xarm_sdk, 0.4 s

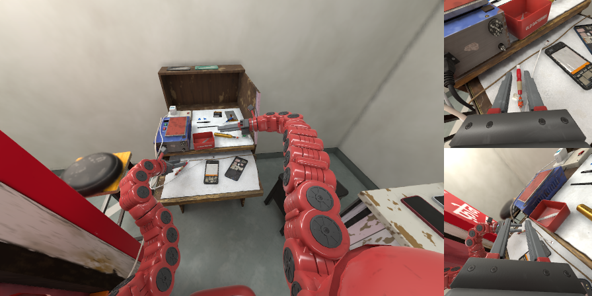R 761 -73 211, 21 95 -25, 58 -32 -75, 31. L 714 149 47, 66 -45 -60, -56 -83 0, 26. Camera 167 -10 635, 73 -8 -68, -11 -99 0
right.set_servo_cartesian([761.0, -72.8, 211.0, -108.1, -37.9, -1.1])
right.set_gripper_position(326)
left.set_servo_cartesian([713.6, 148.7, 47.4, -179.7, -53.1, -34.5])
left.set_gripper_position(276)

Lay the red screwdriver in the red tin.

right.set_servo_cartesian([760.9, -72.5, 211.0, -108.1, -37.9, -1.1])
left.set_servo_cartesian([714.7, 146.7, 15.9, -179.6, -53.2, -35.1])
